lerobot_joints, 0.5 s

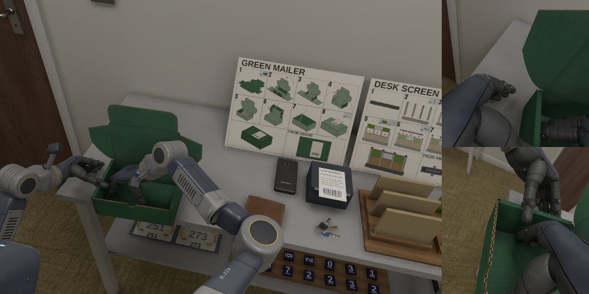R joints 23 85 -82 69 108 -65 -25, 534 6 768, -17 8 -98, 36 93 1, 96, tips 16 -12 123, 21 106 124, 3 109 124, -12 107 122, -28 105 102. L joints 22 37 -28 101 29 -79 66, 586 99 796, 25 -74 -63, -89 -42 14, 96, tips 36 20 119, 21 -103 125, 4 -106 125, -13 -106 122, -28 -105 102. Torso joints 342. Base. Camera -58 -279 1568, 73 4 -68, 12 -99 6
{"right_j1.pos": 23.5, "right_j2.pos": 85.4, "right_j3.pos": -82.5, "right_j4.pos": 69.4, "right_j5.pos": 108.0, "right_j6.pos": -64.8, "right_j7.pos": -24.7, "right_grip.pos": 100, "right_thumb_x.pos": 15.5, "right_thumb_y.pos": -12.0, "right_thumb_z.pos": 123.1, "right_index_x.pos": 21.1, "right_index_y.pos": 105.7, "right_index_z.pos": 124.2, "right_middle_x.pos": 3.4, "right_middle_y.pos": 108.8, "right_middle_z.pos": 124.4, "right_ring_x.pos": -12.3, "right_ring_y.pos": 107.2, "right_ring_z.pos": 121.7, "right_little_x.pos": -28.2, "right_little_y.pos": 104.7, "right_little_z.pos": 102.1, "left_j1.pos": 21.8, "left_j2.pos": 37.4, "left_j3.pos": -28.0, "left_j4.pos": 101.2, "left_j5.pos": 28.9, "left_j6.pos": -79.2, "left_j7.pos": 65.8, "left_grip.pos": 100, "left_thumb_x.pos": 36.2, "left_thumb_y.pos": 19.9, "left_thumb_z.pos": 119.1, "left_index_x.pos": 21.1, "left_index_y.pos": -103.2, "left_index_z.pos": 125.1, "left_middle_x.pos": 4.0, "left_middle_y.pos": -105.9, "left_middle_z.pos": 125.1, "left_ring_x.pos": -12.7, "left_ring_y.pos": -106.5, "left_ring_z.pos": 121.8, "left_little_x.pos": -28.0, "left_little_y.pos": -104.6, "left_little_z.pos": 102.1, "t1.pos": 341.7, "forward.pos": 0.0, "left.pos": 0.0, "turn_left.pos": 0.0}

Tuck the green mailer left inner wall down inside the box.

{"right_j1.pos": 22.2, "right_j2.pos": 85.7, "right_j3.pos": -83.1, "right_j4.pos": 67.6, "right_j5.pos": 108.1, "right_j6.pos": -66.4, "right_j7.pos": -24.8, "right_grip.pos": 93, "right_thumb_x.pos": 15.6, "right_thumb_y.pos": -12.1, "right_thumb_z.pos": 123.2, "right_index_x.pos": 21.2, "right_index_y.pos": 105.8, "right_index_z.pos": 124.5, "right_middle_x.pos": 3.5, "right_middle_y.pos": 99.3, "right_middle_z.pos": 126.9, "right_ring_x.pos": -12.4, "right_ring_y.pos": 107.1, "right_ring_z.pos": 121.8, "right_little_x.pos": -28.2, "right_little_y.pos": 104.4, "right_little_z.pos": 102.4, "left_j1.pos": 22.2, "left_j2.pos": 33.7, "left_j3.pos": -29.1, "left_j4.pos": 100.2, "left_j5.pos": 26.9, "left_j6.pos": -75.0, "left_j7.pos": 62.7, "left_grip.pos": 100, "left_thumb_x.pos": -2.3, "left_thumb_y.pos": -0.5, "left_thumb_z.pos": 123.3, "left_index_x.pos": 21.2, "left_index_y.pos": -105.8, "left_index_z.pos": 123.9, "left_middle_x.pos": 4.1, "left_middle_y.pos": -106.1, "left_middle_z.pos": 125.1, "left_ring_x.pos": -12.6, "left_ring_y.pos": -106.5, "left_ring_z.pos": 121.8, "left_little_x.pos": -27.9, "left_little_y.pos": -104.7, "left_little_z.pos": 102.2, "t1.pos": 339.8, "forward.pos": 0.0, "left.pos": 0.0, "turn_left.pos": 0.0}
